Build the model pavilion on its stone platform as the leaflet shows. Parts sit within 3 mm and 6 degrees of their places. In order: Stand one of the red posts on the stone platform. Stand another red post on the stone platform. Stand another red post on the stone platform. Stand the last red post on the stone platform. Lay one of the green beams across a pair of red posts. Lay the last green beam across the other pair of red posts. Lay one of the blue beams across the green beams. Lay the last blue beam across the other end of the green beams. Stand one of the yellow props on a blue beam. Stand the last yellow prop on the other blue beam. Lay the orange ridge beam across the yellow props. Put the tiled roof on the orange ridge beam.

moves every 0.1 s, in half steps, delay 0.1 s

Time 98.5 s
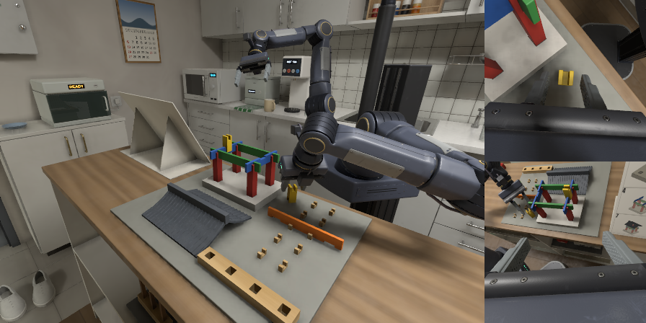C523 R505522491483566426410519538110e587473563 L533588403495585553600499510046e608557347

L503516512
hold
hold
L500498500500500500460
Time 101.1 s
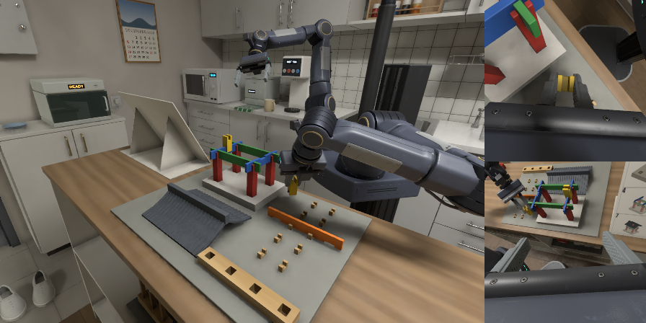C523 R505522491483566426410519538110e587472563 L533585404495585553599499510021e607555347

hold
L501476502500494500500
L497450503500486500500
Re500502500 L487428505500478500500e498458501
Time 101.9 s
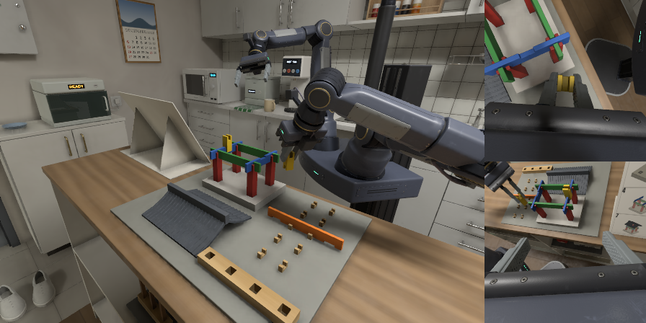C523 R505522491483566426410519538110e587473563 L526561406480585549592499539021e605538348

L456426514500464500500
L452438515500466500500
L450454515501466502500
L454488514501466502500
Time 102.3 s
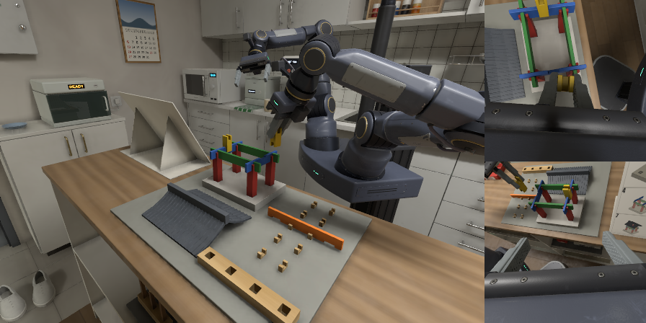C523 R505522491483566426410519538110e587473563 L515548409468585542578499562021e600524351

L462524512499470502500
L479542506499480502500
L494544502500488500500
L502526499
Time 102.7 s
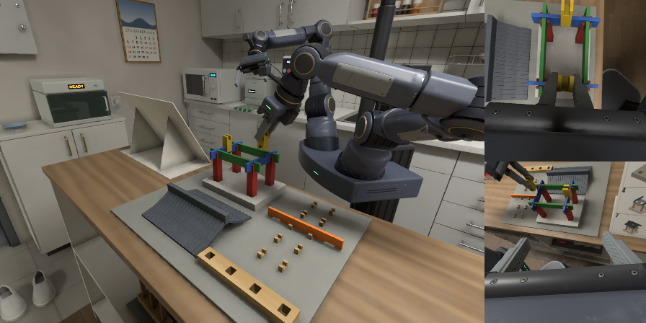C523 R505522491483566426410519538110e587473563 L510555411461585536567500574021e599522352

L502508501
hold
hold
L502502501501500502500
L502508499
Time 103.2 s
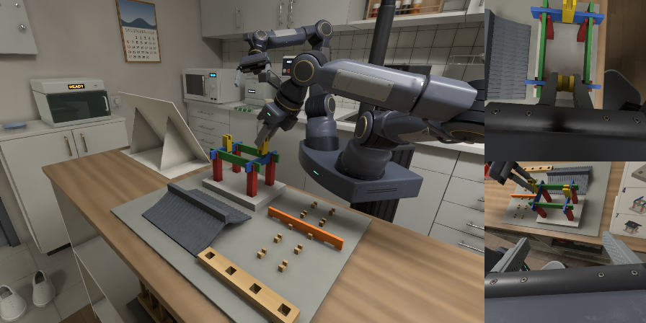C523 R505522491483566426410519538110e587473563 L510556411461585536567499574021e599522352

L502512499
L502514501
L503516503
L502516501
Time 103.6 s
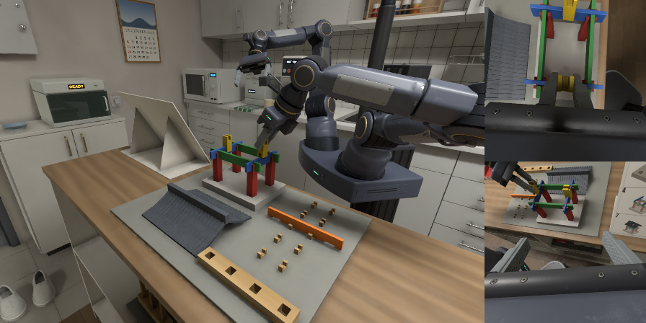C523 R505522491483566426410519538110e587473563 L510560411460585536567500574021e600524351

L502514501
L502514501
L502508501
hold
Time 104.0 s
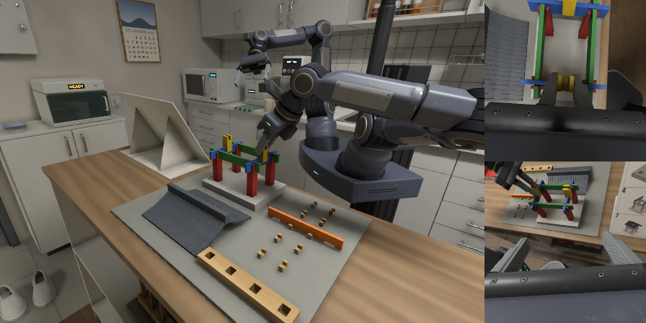C523 R505522491483566426410519538110e587473563 L510563411460584536567500575021e600525351

hold
L502498501500500500516
hold
hold
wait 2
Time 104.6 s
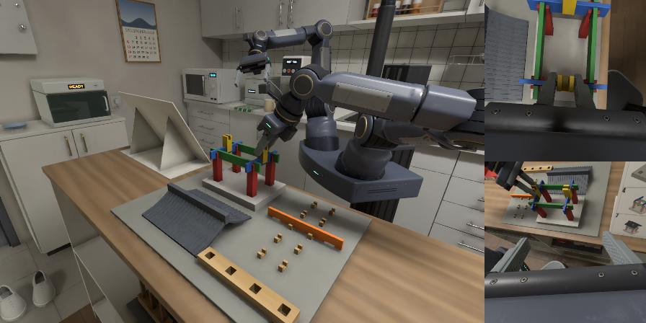C523 R505522491483566426410519538110e587473563 L510563411460585536567500574037e600525351

hold
L505486497
L516462490
L526442481501500502495
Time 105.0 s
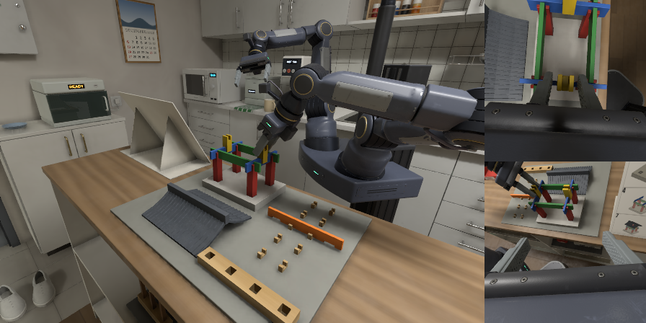C523 R505522491483566426410519538110e587473563 L511561410461585536567499574037e602524351

L535432468
L541450450503500503500
L546490432506500507500
L550522421508500508500
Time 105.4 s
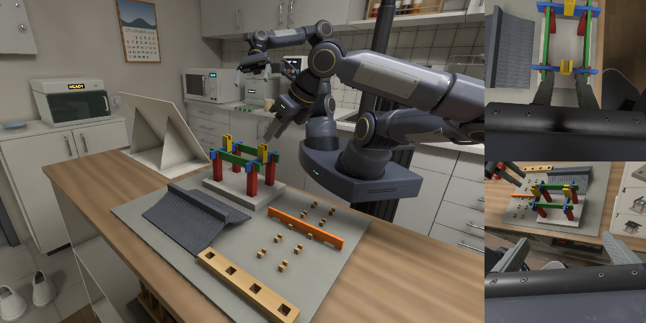C523 R505522491483565426410519538110e587473563 L517550403459583537567500575032e610524352

L549538419508500508500
L546544422506500507500
L544550422506498507500e562578507
L541552427506498509500e552578511
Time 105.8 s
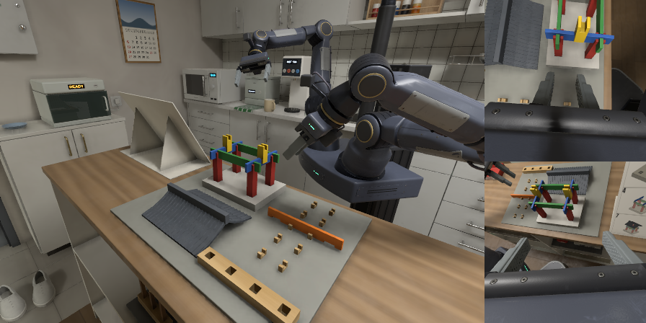C523 R505522491483566426410519538110e587473563 L529558383453578542566500575032e629545351

L541558427506500509500
L534560433506500507500
L528562441506500507500
L516558459506500507500
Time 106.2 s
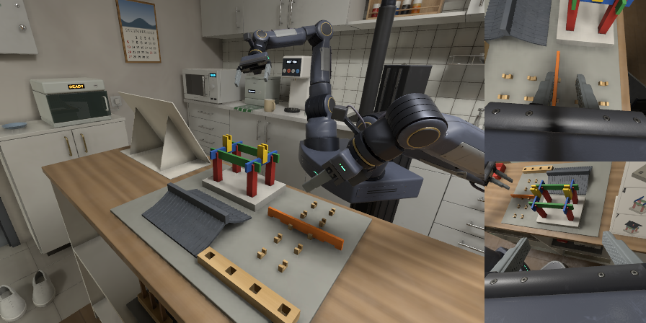C523 R505522491483566426410519538110e587473563 L537572367448572546566500575032e639560355

L500548484
L494532500
L495512503500498500500
hold
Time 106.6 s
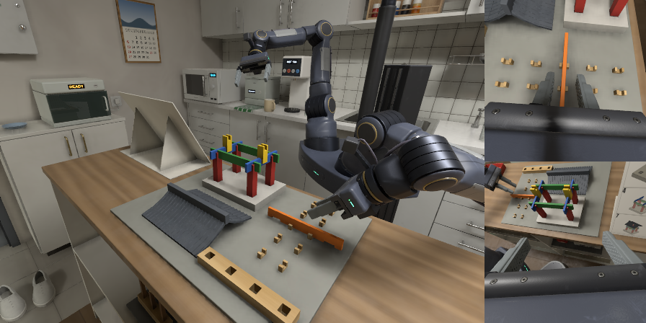C523 R505522491483566426410519538110e587473563 L537581363446570547566500575032e639566356

L502498501500500500500
hold
hold
L492514510
L486530516
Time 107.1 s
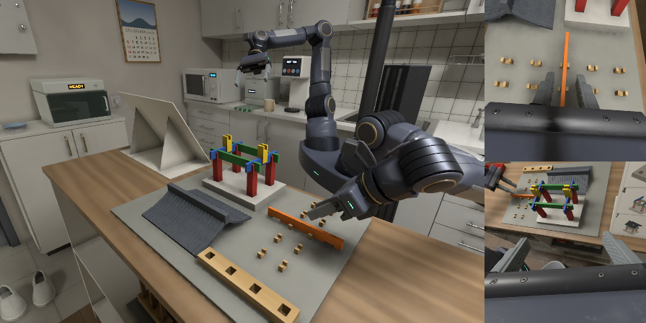C523 R505522491483566426410519538110e587473563 L537581363446570547566500575032e639566356

L481540522
L479542522
L482536517
L487526514
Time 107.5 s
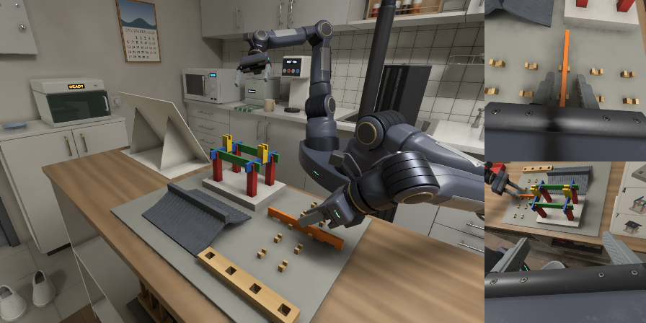C523 R505522491483566427410519538110e587473563 L532590368446570548566499575032e637571356

L494512508
hold
hold
L502498501501502502468
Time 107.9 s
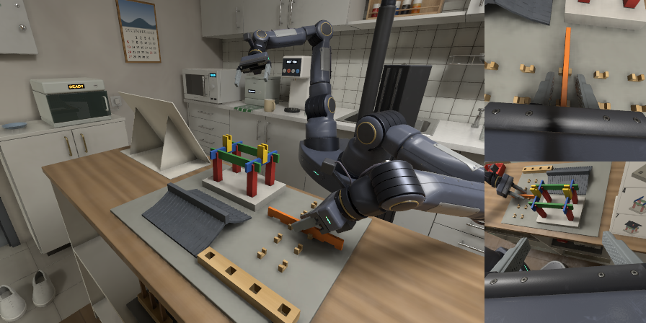C523 R505522491483566426410519538110e587473563 L531593369446570547566500575032e637572356

hold
hold
hold
hold
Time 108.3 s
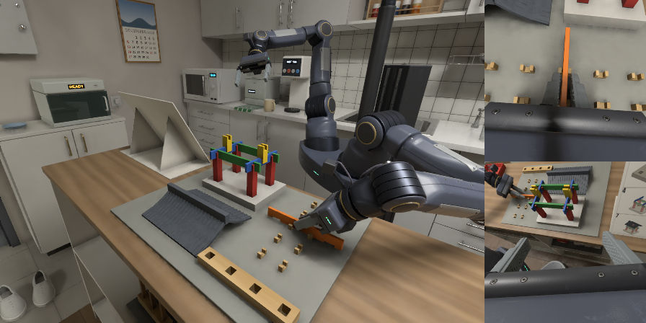C523 R505522491483566426410519538110e587473563 L531593369446569548566500575008e637572356

hold
L501492502
L501482502e495496497
L501472502e497492497
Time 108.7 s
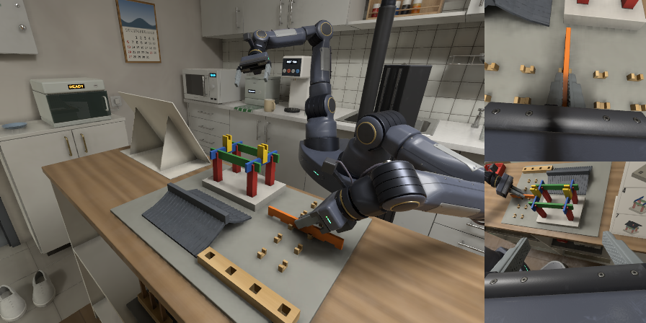C523 R505522491483566426410519538110e587473563 L531592369446569548566500575007e636572356

L501468502e497484495
L501474502e495488495
L502486501
L502496501
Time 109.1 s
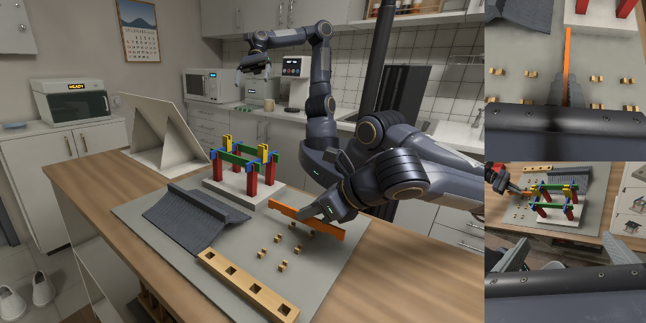C523 R505522491483566426410519538110e587473563 L531587369446569548567500575007e636570355

hold
hold
L487478497
L474456494
L457438503
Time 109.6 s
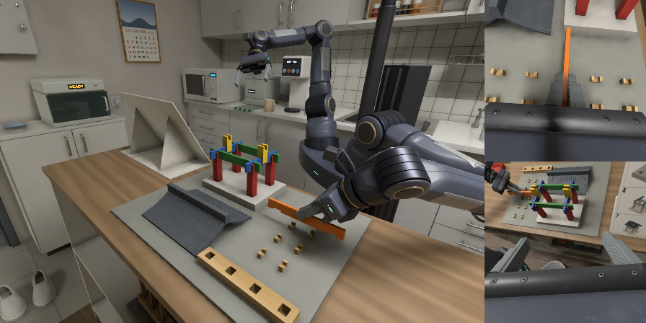C523 R505522491483566426410519538110e587473563 L530585368446569548566500575007e634569354

L446428516
L438422533
L439424545
L440426557
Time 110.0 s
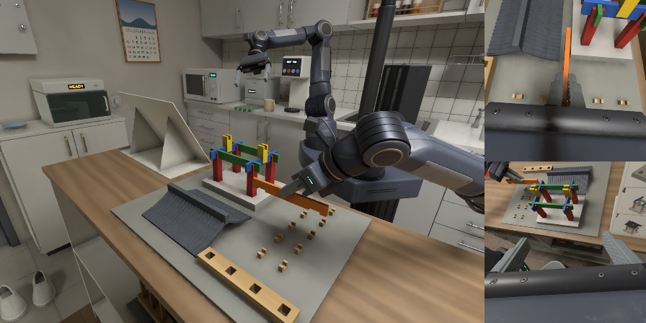C523 R505522491483566427410519538110e587473563 L517568372446569548567500575007e619555348

L443432566501498502500
L446438572
L450442577e434456501
L453448580e433456505
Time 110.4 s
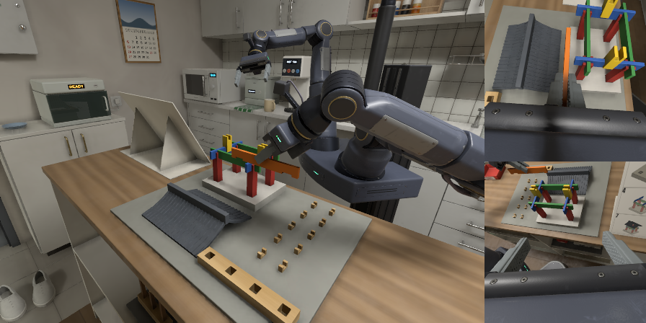C523 R505522491483566427410519538110e587473563 L504554387446569548566500575007e604544347

L458454585e434456509
L464462594
L474472598
L492492595
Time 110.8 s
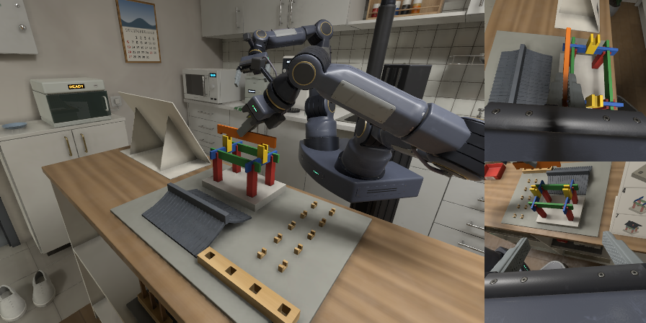C523 R505522491483566427410519538110e587473563 L494545406446569548566500575007e591534350

L510510586
L519526557
L517532527500500500500
L510522508
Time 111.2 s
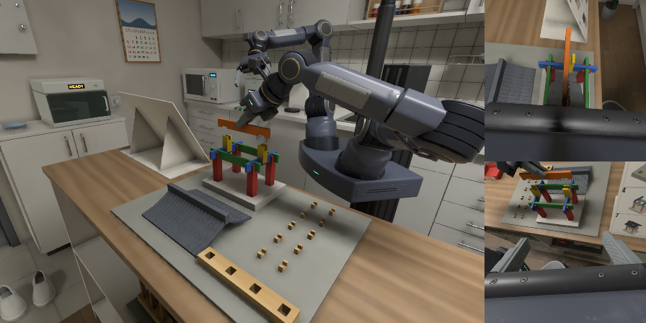C523 R505522491483566426410519538110e587473563 L496549422446569548566500575007e589531351

L505506503
hold
hold
L502504499
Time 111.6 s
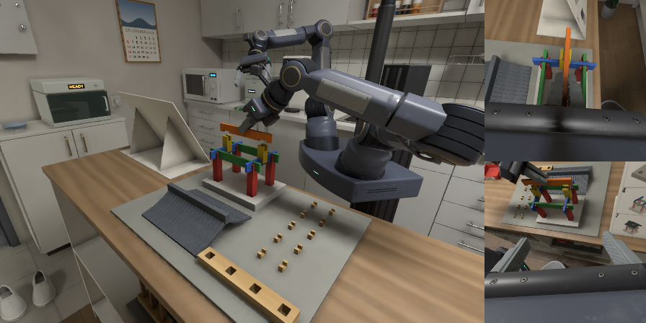C523 R505522491483566426410519538110e587473563 L496551422446569548566500575007e589532350

L502508499
L502512501
L502516501
L502518501
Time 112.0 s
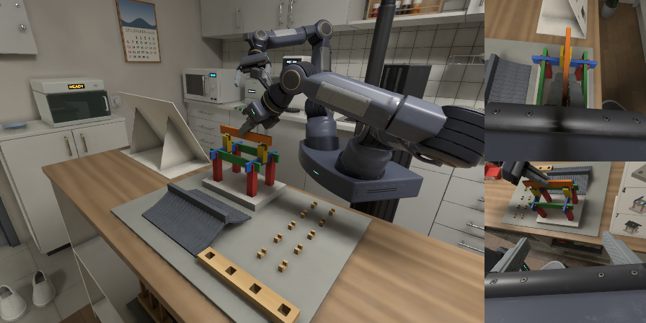C523 R505522491483566426410519538110e587473563 L496554422446569548566500575007e590533350

L502518501
L502516501
L502514501
L502510501
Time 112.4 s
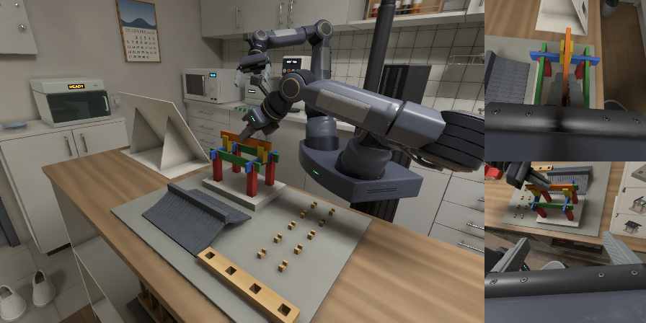C523 R505522491483566426410519538110e587473563 L497557422446569548566500575007e590535350

hold
hold
L500500500500498500516
hold
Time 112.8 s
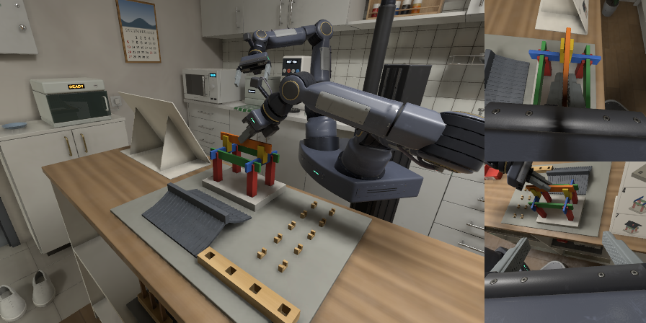C523 R505522491483566426410519538110e587473563 L497558422446569548566500575007e590535350

L502500501
L502498501
L504494499
L514476492
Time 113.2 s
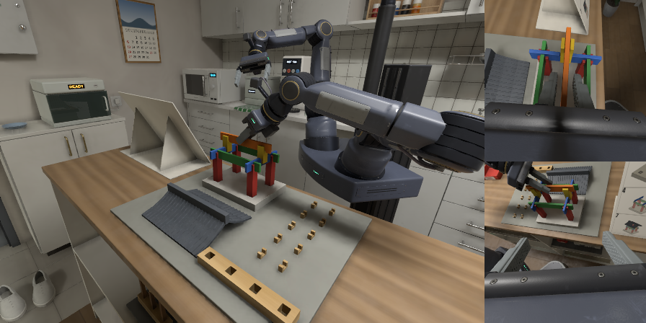C523 R505522491483566426410519538110e587473563 L497558422445569547565500576023e590535350

L526458481500502500514
L531444467
L527444454e530502496
L502470435501500502500
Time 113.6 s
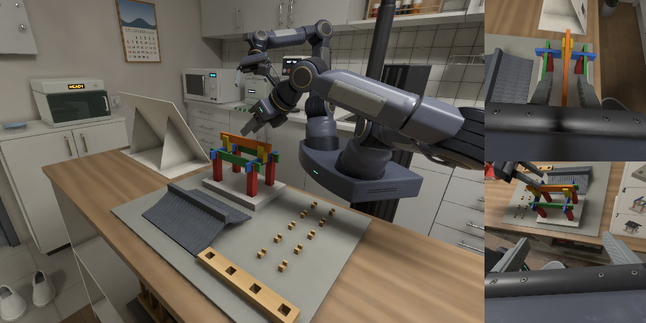C523 R505522491483565426410519538110e587473563 L502547415446569547566500575037e597534349

L474508422
L457530420502500501500
L451538424
L450542428501500502500
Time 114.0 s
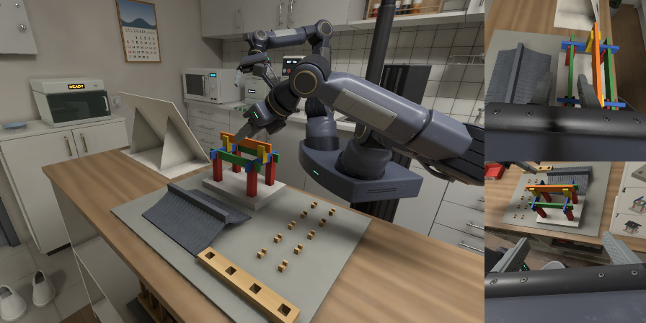C523 R505522491483566426410519538110e587473563 L494552398445568549566499575037e595542348

L449544431
L446548435501498502500
L445548440501498504500
L445550448
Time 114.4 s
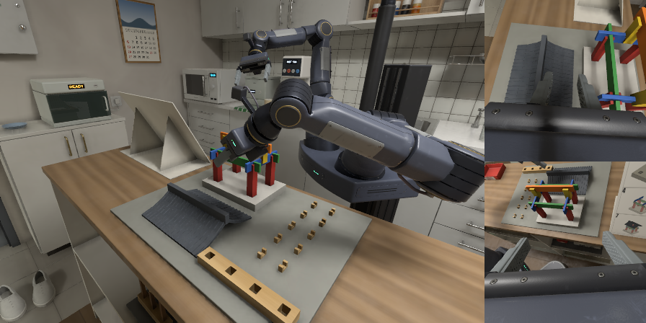C523 R505522491483566426410519538110e587473563 L482563382444566549566500575037e588550348

L449548464
L456542482
L469532500
L485516504501500502500
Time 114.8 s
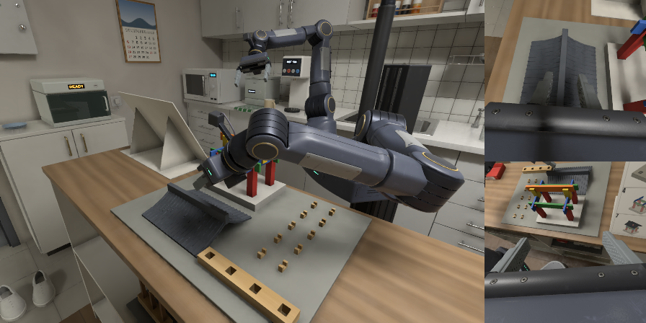C523 R505522491483566427410519538110e587473563 L472572377444566549566500575037e581555350

hold
hold
hold
hold
hold
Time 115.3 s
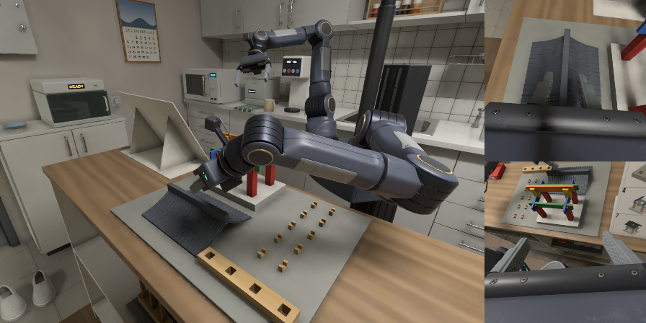C523 R505522491483566426410519538110e587473563 L471573378443566550566500575037e580556351

L494512510
L486528518
L479540522
L479540522
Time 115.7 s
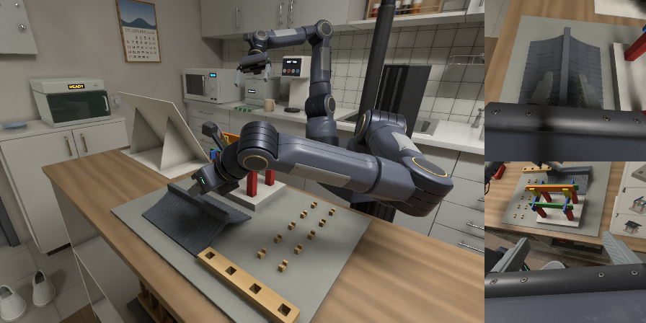C523 R505522491483566426410519538110e587473563 L468579380443566550566500575037e578559351

L482534519
L487524514
L494512508
hold
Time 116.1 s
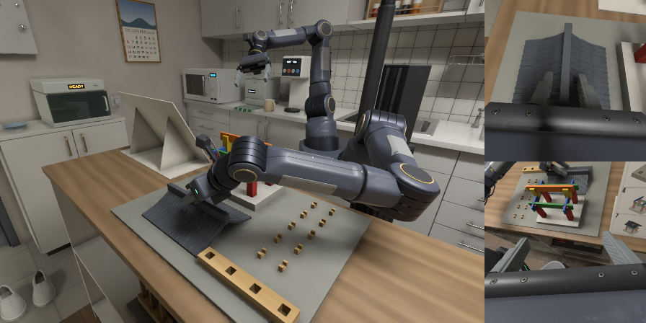C523 R505522491483566426410519538110e587473563 L465585383443566550566500575037e575562353

hold
L502498501500500500463
hold
hold
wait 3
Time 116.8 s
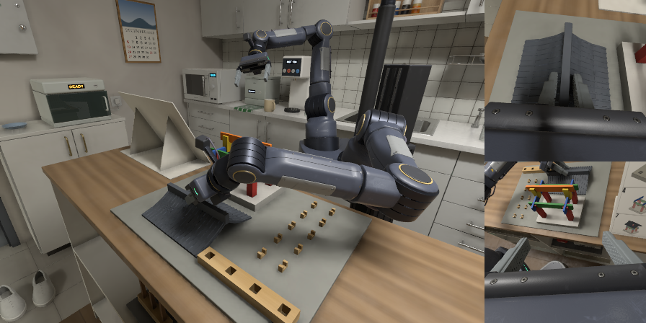C523 R505522491483566426410519538110e587473563 L465585383443566550566500575013e575562353

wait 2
L502496501
L502488501
L502478501e496496501
L501474502
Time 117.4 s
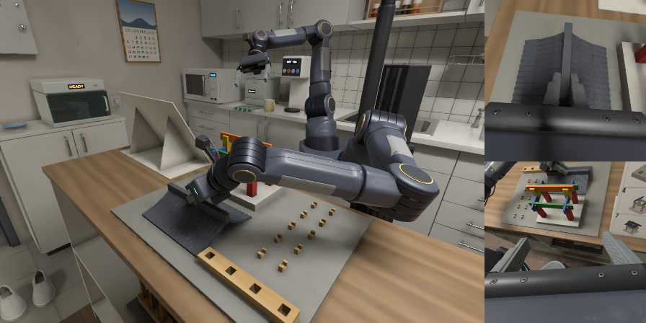C523 R505522491483566426410519538110e587473563 L465584383443566550566500575013e575561353

L501474502
L502482501
hold
hold
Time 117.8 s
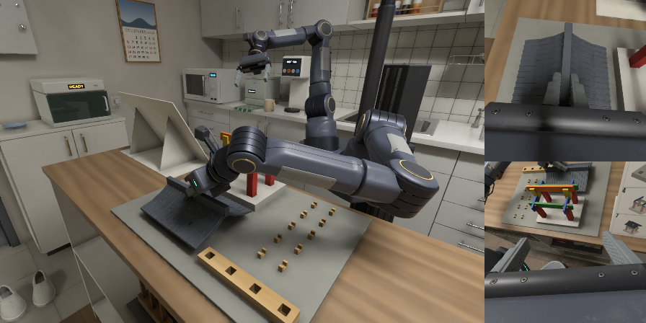C523 R505522491483566426410519538110e587473563 L465580383443566550566500575013e575559353

hold
L502470501
L503442503
L506416507
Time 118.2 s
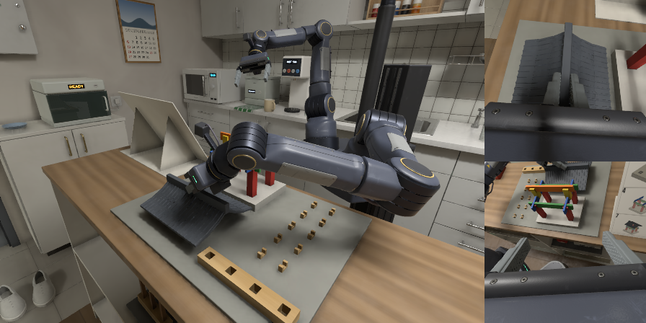C523 R505522491483566426410519538110e587473563 L465574383443566550566500575013e574556353

L509404510
L512392515
L518392520
L525396531
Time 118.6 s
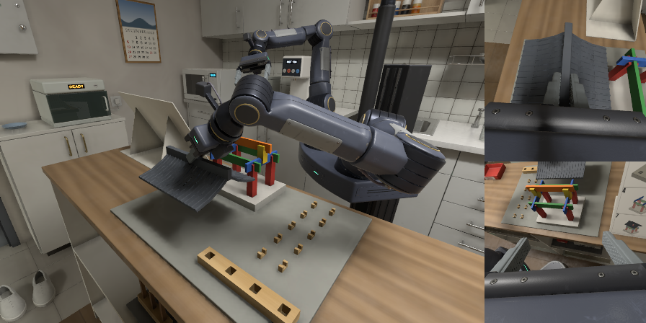C523 R505522491483566426410519538110e587473563 L468552386443566550566500575013e573543353

L531402539
L542410551e509456504
L552426563e519462501
L560450573
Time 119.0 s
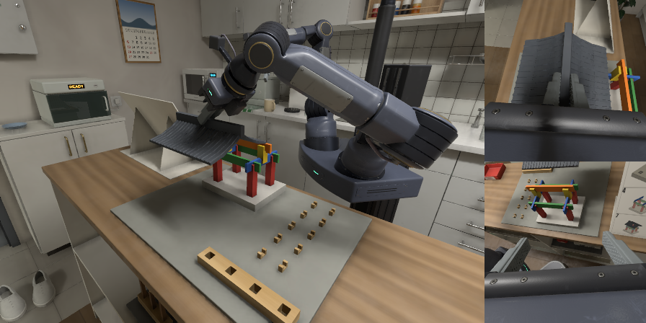C523 R505522491483566426410519538110e587473563 L475535395443566550566500575013e575534354

L566472580
L567500582
L567524582
L557548568
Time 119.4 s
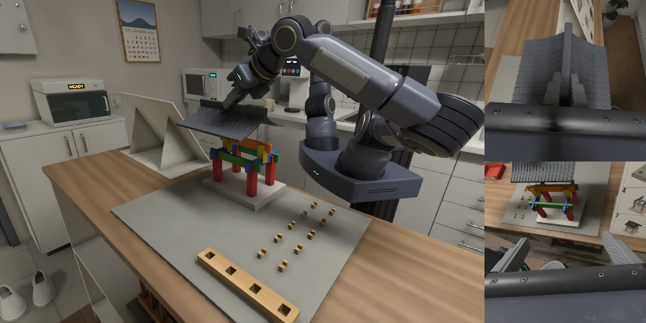C523 R505522491483566426410519538110e587473563 L490532415443566549566500575013e585528352

L545562554
L526560530
L512550513
L505528503
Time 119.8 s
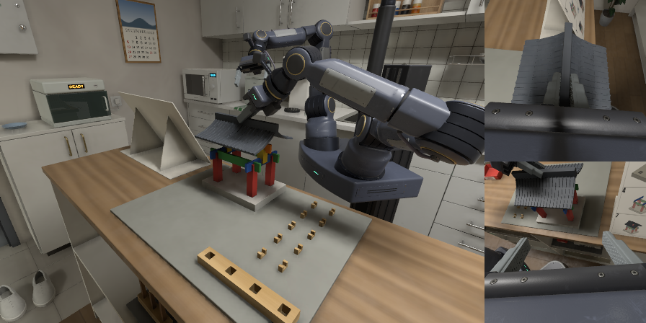C523 R505522491483566426410519538110e587473563 L496545422443566550566500575013e590533350

L502508501
hold
hold
L502502499
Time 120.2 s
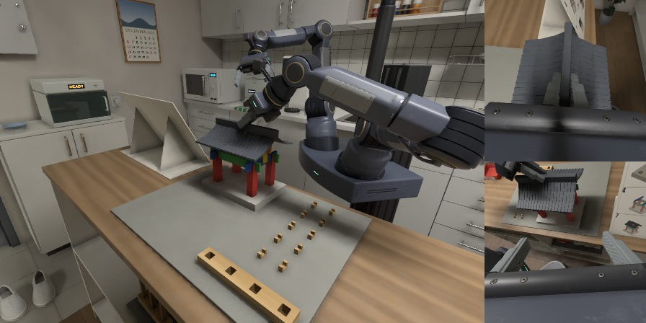C523 R505522491483566426410519538110e587473563 L497546422443566550566500575013e590533350

L500506500
L500510500
L502512501
L502512501
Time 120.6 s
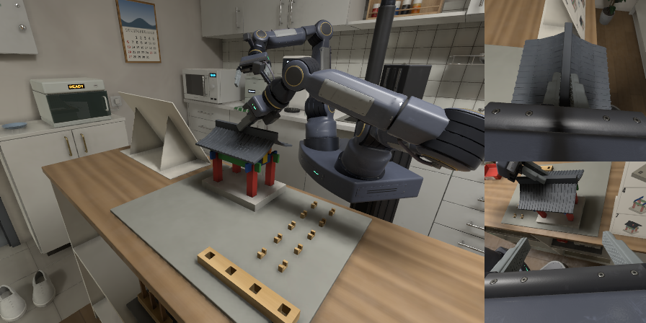C523 R505522491483566426410519538110e587473563 L496549422443566550566500575013e590534350

L502512501
hold
hold
L502498501
